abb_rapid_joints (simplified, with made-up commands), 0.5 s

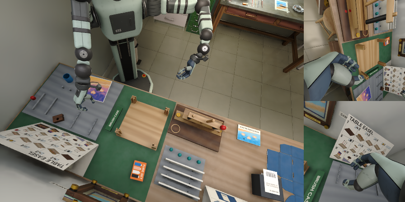R joints 147 -10 -15 108 6 -16 62, 537 -311 253, 14 17 -98, 43 -90 -10, 38, tips 12 14 104, 20 64 105, 5 65 105, -9 34 55. L joints 104 73 69 101 34 -32 40, 512 224 243, 13 -99 -4, -35 -8 93, 20, tips 12 -23 105, 18 -55 105, 3 -55 105, -10 -56 102. Torso joints 764. Base. Camera 920 -126 962, -38 17 -91, 34 94 3
T_ROB_R: MoveAbsJ [146.8,-10.2,-15.1,108.4,5.9,-15.9,62.4], v10, fine, tool0;
T_ROB_R: g_MoveTo 37.8;
T_ROB_R: Set_thumb [12.2,14.0,104.1];
T_ROB_R: Set_index [19.9,64.2,104.9];
T_ROB_R: Set_middle [5.2,64.7,104.8];
T_ROB_R: Set_ring [-8.5,33.9,55.0];
T_ROB_L: MoveAbsJ [104.2,72.8,69.4,101.2,34.5,-32.1,40.4], v10, fine, tool0;
T_ROB_L: g_MoveTo 19.6;
T_ROB_L: Set_thumb [12.4,-23.2,104.5];
T_ROB_L: Set_index [17.6,-55.4,105.1];
T_ROB_L: Set_middle [3.5,-55.4,104.8];
T_ROB_L: Set_ring [-10.4,-55.9,102.2];
Set_torso [764.1];
Set_base [0.0,0.0,0.0];

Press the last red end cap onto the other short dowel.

T_ROB_R: MoveAbsJ [143.9,-7.1,-19.2,115.8,13.0,-11.4,74.9], v200, fine, tool0;
T_ROB_R: g_MoveTo 38.0;
T_ROB_R: Set_thumb [12.3,13.7,104.1];
T_ROB_R: Set_index [19.2,63.7,105.0];
T_ROB_R: Set_middle [5.1,64.7,104.8];
T_ROB_R: Set_ring [-8.5,33.8,54.3];
T_ROB_L: g_MoveTo 19.1;
T_ROB_L: Set_thumb [12.3,-23.2,104.5];
T_ROB_L: Set_index [17.6,-55.6,105.1];
T_ROB_L: Set_middle [3.5,-54.7,104.9];
T_ROB_L: Set_ring [-10.5,-55.7,102.2];
Set_base [0.1,0.1,0.0];
